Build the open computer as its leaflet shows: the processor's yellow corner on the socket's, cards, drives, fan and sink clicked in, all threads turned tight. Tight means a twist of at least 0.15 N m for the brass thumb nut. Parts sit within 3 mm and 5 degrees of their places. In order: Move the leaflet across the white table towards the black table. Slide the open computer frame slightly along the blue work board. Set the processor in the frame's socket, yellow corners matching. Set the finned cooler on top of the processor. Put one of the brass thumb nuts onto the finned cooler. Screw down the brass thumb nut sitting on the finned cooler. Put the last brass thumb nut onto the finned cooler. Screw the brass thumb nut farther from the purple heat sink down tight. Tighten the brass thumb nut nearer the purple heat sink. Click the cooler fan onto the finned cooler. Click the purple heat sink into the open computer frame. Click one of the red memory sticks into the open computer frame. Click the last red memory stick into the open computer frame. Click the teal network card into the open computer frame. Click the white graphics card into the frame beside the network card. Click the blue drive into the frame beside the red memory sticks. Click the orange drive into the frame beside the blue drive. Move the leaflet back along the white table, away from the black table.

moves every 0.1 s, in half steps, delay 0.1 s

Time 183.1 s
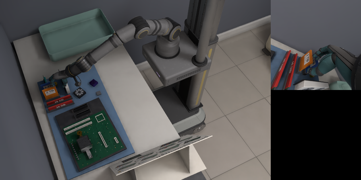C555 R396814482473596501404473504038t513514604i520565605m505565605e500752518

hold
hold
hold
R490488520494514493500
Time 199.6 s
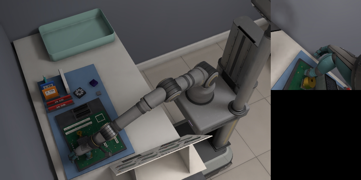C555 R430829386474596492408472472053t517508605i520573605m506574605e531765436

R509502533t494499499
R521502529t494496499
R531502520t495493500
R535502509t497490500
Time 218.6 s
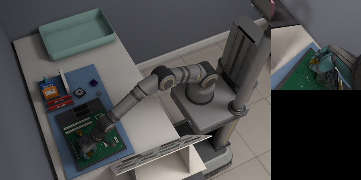C555 R442833392500600500410500456015t512526604i521552605m506555605e526760448

R499498504500550500500t506523491
R499498504500552500500
R500498504500552500500
R500496504500550500500
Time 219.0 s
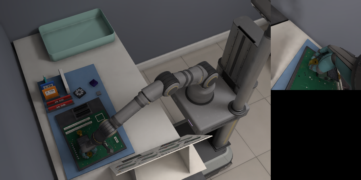C555 R441833392501600500402501482015t512526604i521552605m506555605e529761441

R500496504500536500500
hold
hold
hold
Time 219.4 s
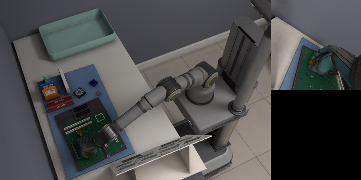C555 R441832392500600500400500500015t512526604i521552605m506555605e531764436

hold
R500498504500514500500t507524491m498484493
R500498504500526500500
R500498504500540500500
R500498504502544501500
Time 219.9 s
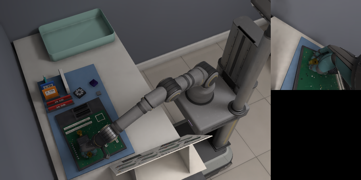C555 R441833392500600499400500508015t513525604i521552605m505554605e531766434

R500498504502534501500
R501496503500520500500
hold
hold
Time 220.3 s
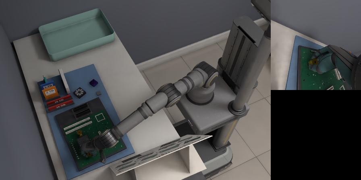C555 R441832392500600500403500524015t512525604i522552605m504553605e531771432

hold
Rt504513496i498493498m500493497
Rt500499500i500499500m500499500
Ri500501500m500501500
Rt500498500i500501500m500501500
Rt501498500i499502500m500501500
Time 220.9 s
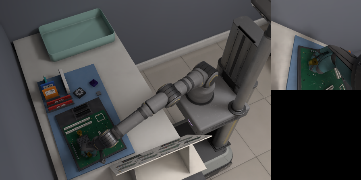C555 R441832392500600500403500525019t511523604i522554606m505556606e531771432

Rt500497500i499502499m500502499
Rt501494500i499507499m500507499
Ri499507499m500508499
Rt501497500i498506500m500508499
Ri499502501m500507500
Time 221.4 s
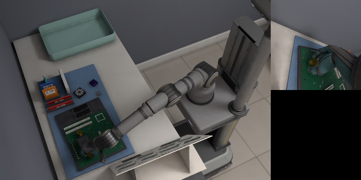C555 R442832392500600500403500525030t512518604i521561605m505560605e531771432

Ri499499501
Rm500506500
Rm500505501
R496500505500498500500
R496500505500486500500m500504501
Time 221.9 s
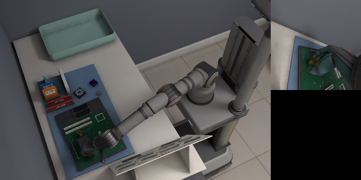C555 R442832392500600500403500525032t513518604i520561606m506563605e531771432

R496500505500468500500
R498500506499440497500
R499502504499406497500m500501500
R502502501499380497500m500498500
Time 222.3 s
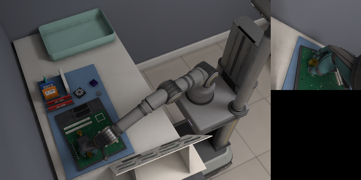C555 R441833393501600500400501499033t513518604i520561606m506566605e531764436

R503500499498366499500m500496500
R501494498497360501500m500496500
R497488497497360503500
R495488502495382502500
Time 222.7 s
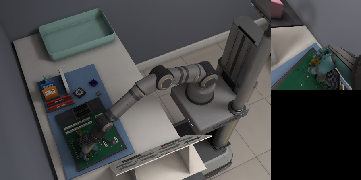C555 R442833392501600502428503431031t513517604i520561606m506562605e521765453

R493490506495424502500
R495496507496464500500
hold
hold
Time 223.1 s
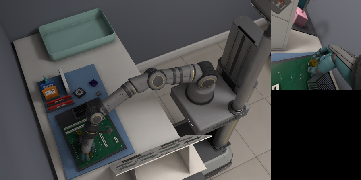C555 R441832393500600501455500411031t513518604i520561606m506562605e517774457

hold
Rt500502500i500496500m500497500
Rt500505500i500494500m500495500
Ri500494500m500495500
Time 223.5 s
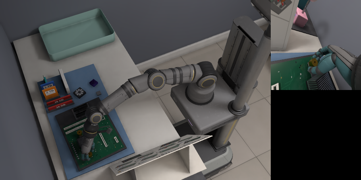C555 R441832393500600500455500411027t513519604i520558606m506559605e517774457

Rt500504500i500494500m500495500
Rt500504500i500493500m500495500
Rt500504500i500499499m500495500
Rt501508498i499494498m499496498
Rt502518494i498489496m499492496
Rt502522492i498487496m499490495
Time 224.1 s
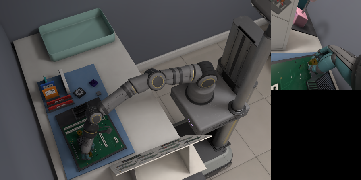C555 R441832393500600501455500411017t513524604i520554606m505554605e517774457

Rt502517494i499489496m500492496
R502498501500502500500
R502498501500516500500m500493497
R502498501500530500500
R502498501500542500500t503519493i497488496m500492496
